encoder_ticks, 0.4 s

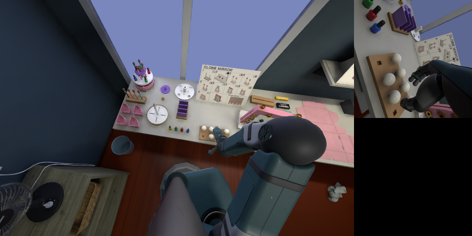R joints -63 47 134 -43 -36, 266 383 117, 39 -1 -92, -2 100 -2, 44, tips 15 18 124, 24 76 126, 7 76 125. Torso joints 766. Base. Head 80 67. Camera -50 231 913, 7 38 -92, 99 -17 0
1335,2587,3568,1563,1635,44,15,18,124,24,76,126,7,76,125,766,0,0,2048,2960,2810

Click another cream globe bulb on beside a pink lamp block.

1243,2645,3568,1498,1413,44,15,18,124,24,77,126,7,76,125,766,0,0,2048,2959,2810
